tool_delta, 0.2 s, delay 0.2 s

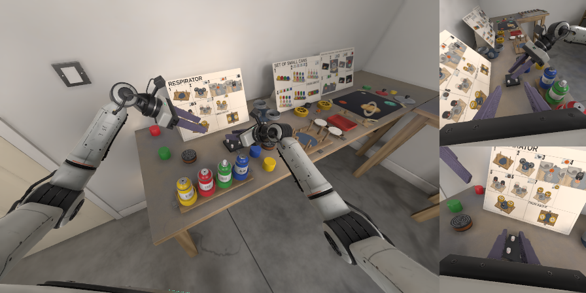R 54 448 528, -53 57 63, 76 0 65, 32. L -78 345 468, 72 61 32, 41 0 -91, 63. Base. Head 6 45. Camera 532, 0 71 71, 100 0 0

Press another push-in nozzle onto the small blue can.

R489505524498499501500 L500500500500500500500 B500500500
